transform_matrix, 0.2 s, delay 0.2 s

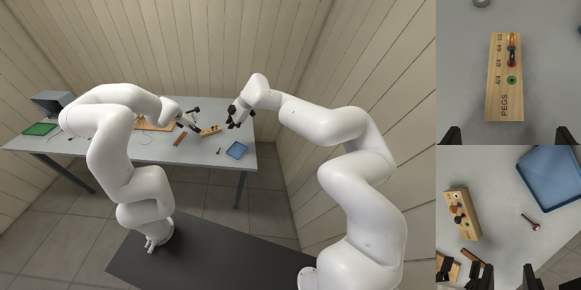R 586 142 215, 5 39 -92, -80 -54 -28, 28. L 627 376 100, 41 -45 -79, -73 -69 1, 83. Camera -26 24 706, 65 20 -73, 30 -95 0
right matrix: 0.604 -0.795 0.054 0.586 -0.746 -0.540 0.390 0.142 -0.281 -0.275 -0.919 0.215; gripper: 0.028
left matrix: 0.549 -0.728 0.411 0.627 -0.574 -0.686 -0.447 0.376 0.607 0.010 -0.795 0.100; gripper: 0.083

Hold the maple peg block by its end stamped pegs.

right matrix: 0.138 -0.988 0.072 0.614 -0.872 -0.087 0.482 0.192 -0.470 -0.129 -0.873 0.175
left matrix: 0.535 -0.732 0.421 0.629 -0.577 -0.681 -0.451 0.374 0.617 -0.001 -0.787 0.094
